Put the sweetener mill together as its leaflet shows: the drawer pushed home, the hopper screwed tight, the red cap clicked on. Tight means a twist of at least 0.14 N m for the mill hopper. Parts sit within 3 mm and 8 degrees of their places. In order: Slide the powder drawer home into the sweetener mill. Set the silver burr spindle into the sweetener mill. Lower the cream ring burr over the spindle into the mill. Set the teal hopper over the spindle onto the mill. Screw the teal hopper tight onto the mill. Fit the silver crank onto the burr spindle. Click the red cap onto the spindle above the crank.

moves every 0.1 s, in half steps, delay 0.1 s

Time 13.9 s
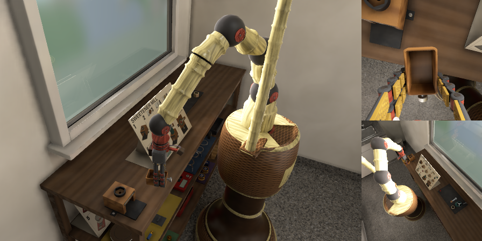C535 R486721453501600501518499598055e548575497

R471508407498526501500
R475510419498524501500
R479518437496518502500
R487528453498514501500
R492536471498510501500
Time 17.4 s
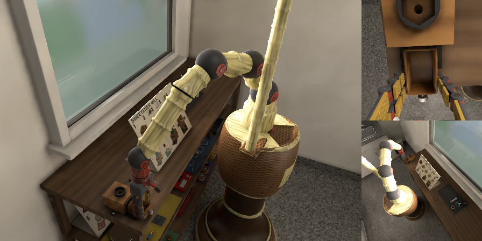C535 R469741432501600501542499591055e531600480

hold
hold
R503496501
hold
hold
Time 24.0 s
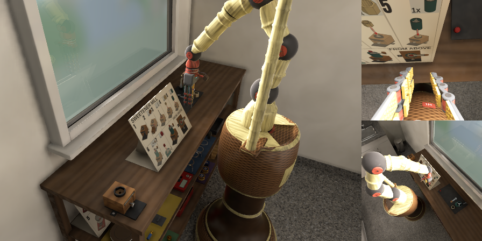C535 R519700581499600499541502591035e583554546

R505494621
R502494620504500498497
R500494619
R496496621
R493498620
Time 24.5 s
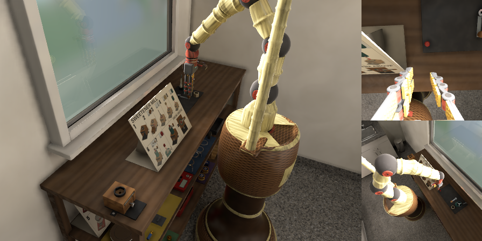C535 R519699614500600499542501591033e576558562

R491500619
R489500620
R486502619
R485502617
R484502618
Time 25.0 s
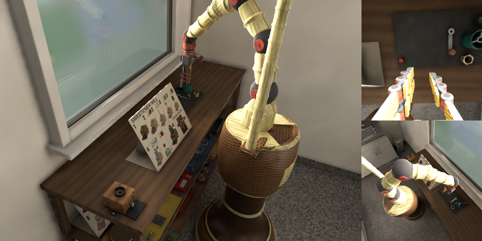C535 R516700643500600499541501591032e568566579

R486500619
R485502617
R485502617504500503500
R486502615
R486502610
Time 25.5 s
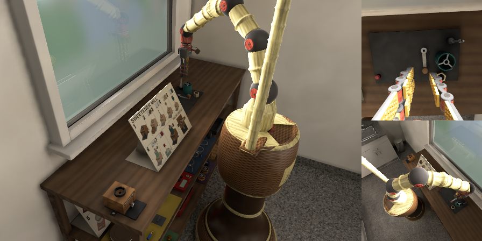C535 R512701673500600499541501591032e563578597

R487500603
R489502589
R491504574
R492514555
R492524542
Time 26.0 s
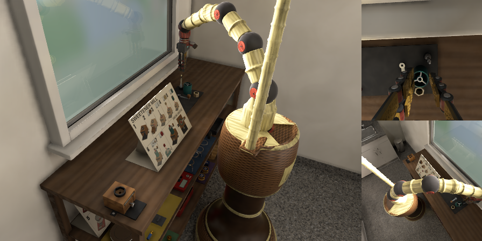C535 R509703695500600500542500591032e560592611

R496532527
R498534514
R501526502
R501514497
hold
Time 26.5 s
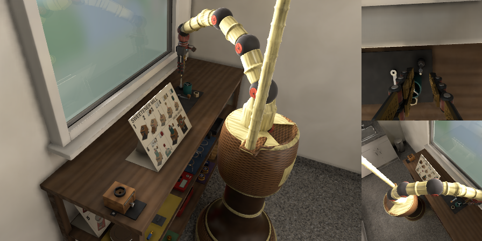C535 R509711699500600500542500591032e558598615

R501500497
hold
hold
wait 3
R499494494
hold
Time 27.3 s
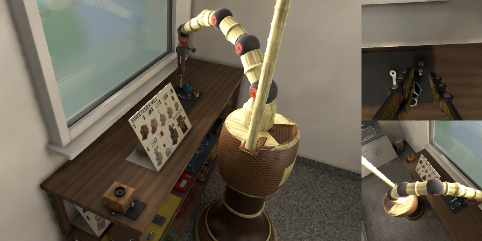C535 R509711699500600500542500591032e558598615

R499496494
hold
hold
hold
R501512497
R498530496
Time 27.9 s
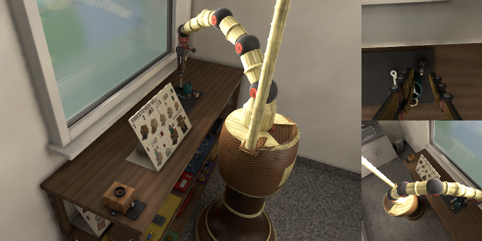C535 R509711699500600500542500591032e558598615

R500546496499498498500
R499546498
R501548497
R503548496
R502542495
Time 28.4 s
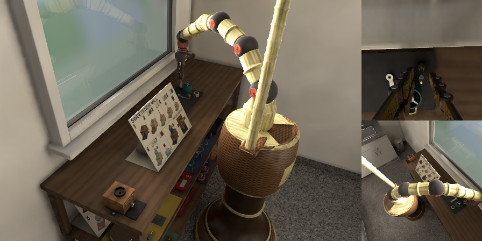C535 R508722699500600500541500591032e556604618

R501536497
R500522496
hold
hold
R501494497501500502469
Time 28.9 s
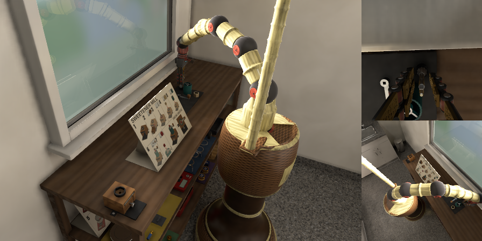C535 R508731699500600500541500591031e555608619

hold
hold
hold
hold
hold
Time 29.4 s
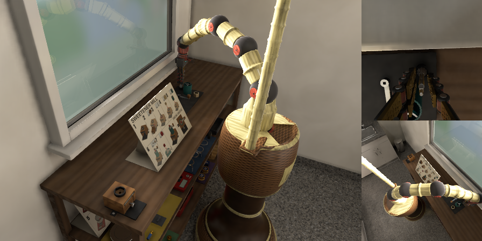C535 R508730699500600500541500591019e555608619

hold
hold
hold
hold
hold
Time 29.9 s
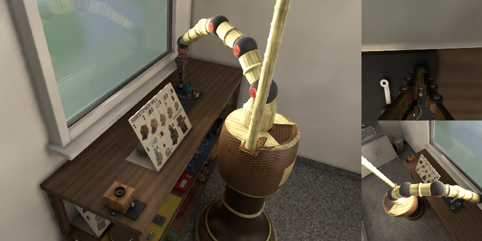C535 R508730699500600500541500591007e555608619

hold
R500484496
R500470496
R500454496
R501450497
R501456497
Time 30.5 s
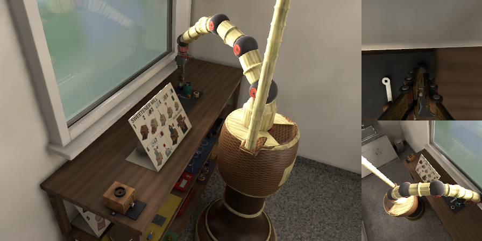C535 R508725699500600501541500591006e556604618

R501466497
R501482497
hold
hold
hold
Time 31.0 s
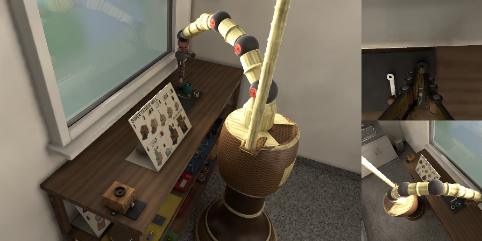C535 R508720699500600500541500591006e557602617

hold
R502474495
R503452487
R505430466
R510426436
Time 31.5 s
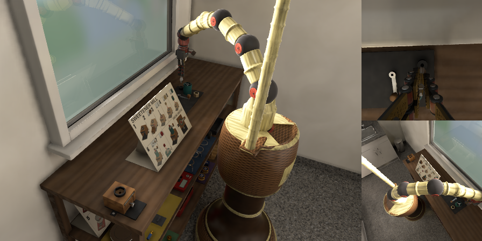C535 R509713697499600500541500591006e558597614

R516438407
R520454389499500498500
R521468382
R519470383
R519472383
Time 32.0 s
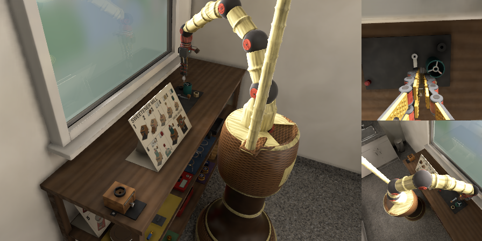C535 R513702671500600502541499591006e564577595

R519470383
R518470381
R518470381
R518470381497498499500
R514472381
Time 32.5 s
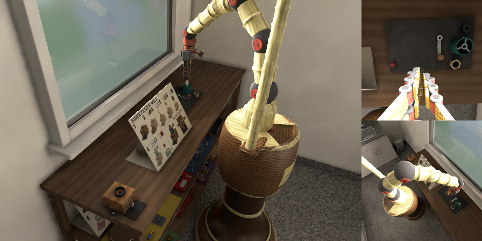C535 R518695642500600502540499591006e572563574

R509474381
R505476381
R500478381
R495480379
R490482379
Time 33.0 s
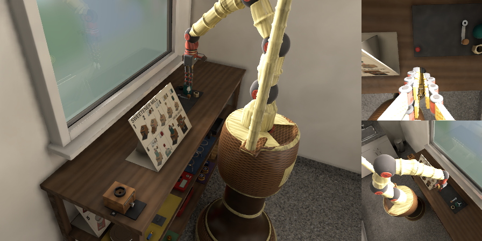C535 R518690615500600502540499592006e579557559

R487484381
R481486382
R477488384
R473490384
R467492387496498502500
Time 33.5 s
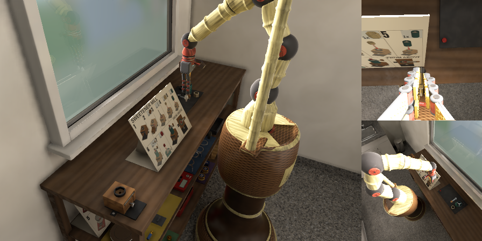C535 R513687582500600502540498592006e586553544

R463494387
R459496388
R453498389
R449500391
R448500392
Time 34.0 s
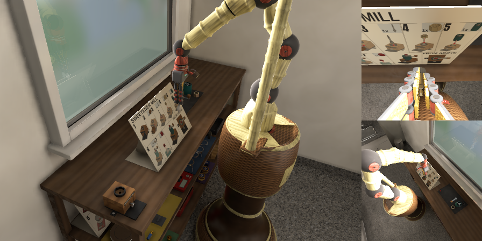C535 R503687557500600502539499592006e585553539

R448500392497498499500
R446500393
R446502393
R448502392
R448500392
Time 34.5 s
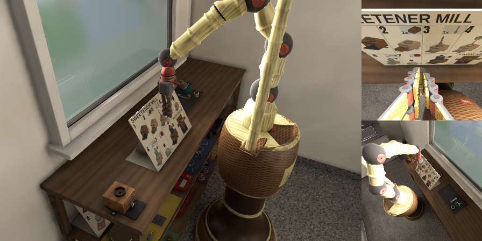C535 R488688527501600502539498592006e571555532

R448500392
R446500393
R446502393
R445502391496498502500
R447502390
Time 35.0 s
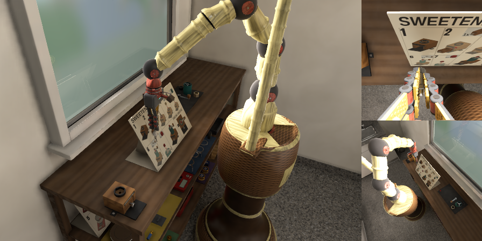C535 R476689503501600501539498592006e561559525

R448500392
R448500392
R445500391
R447502390
R448502392
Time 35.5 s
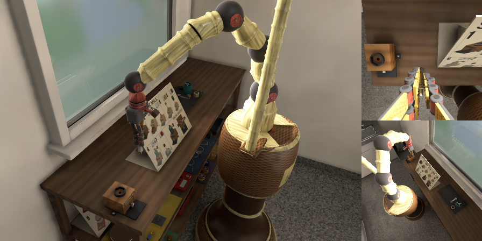C535 R460691473501600501538499593006e545570510

R449502396
R452502401
R458504412499498503500
R464508424
R473520442
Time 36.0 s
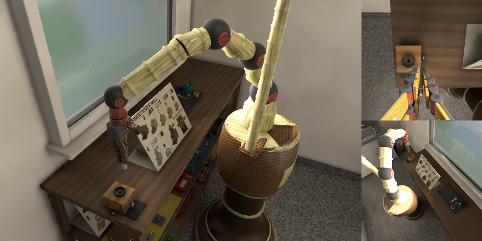C535 R448693450500600501537499593006e534582497

R479534454
R488554472
R495566485
R500564496
R502550499
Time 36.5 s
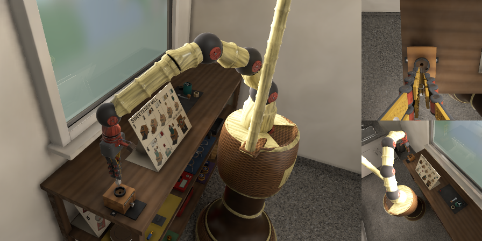C535 R445705443500600501537499593006e529590492

R503528501
R504514500
R505504502
hold
R503496501
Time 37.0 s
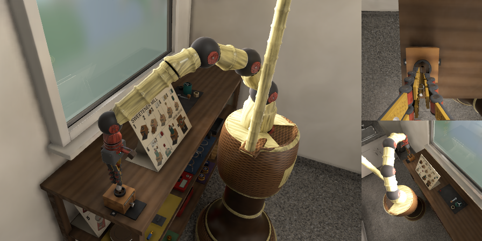C535 R445711443499600500537500593006e527593490

hold
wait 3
R506496504
R507496505
hold
hold
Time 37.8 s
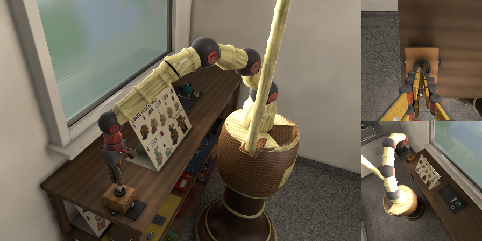C535 R445712443499600501537500593006e527593491

hold
R500504500
R501512502500502500500
R503516501
R503512501
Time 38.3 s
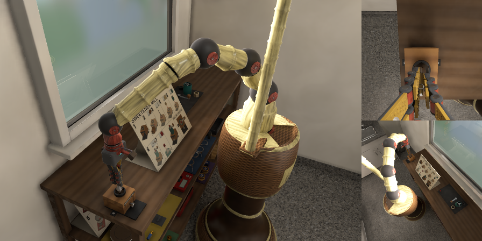C535 R445714443500600501538499593006e527594490

R503504501
hold
hold
hold
R504502500
R503510501
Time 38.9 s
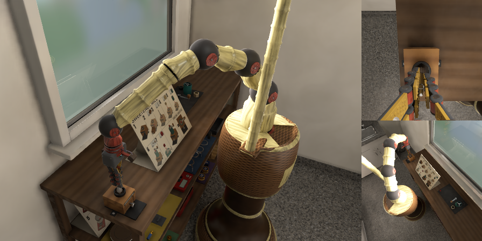C535 R445716443500600501538500593006e526595490

R503516501
R503514501500498500524
R503508501
hold
hold
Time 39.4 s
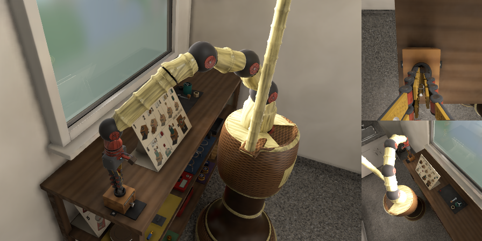C535 R445719443500600501537499593007e525597490

hold
hold
hold
hold
hold
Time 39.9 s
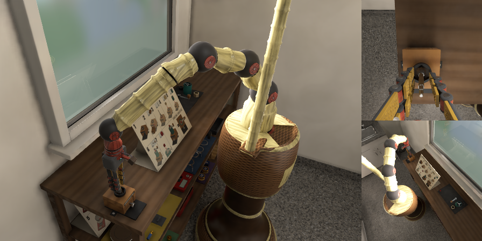C535 R445719443500600501537499593031e525597490

hold
R504476500
R504452500
R503418501
R505400502
R504384504
R508384512
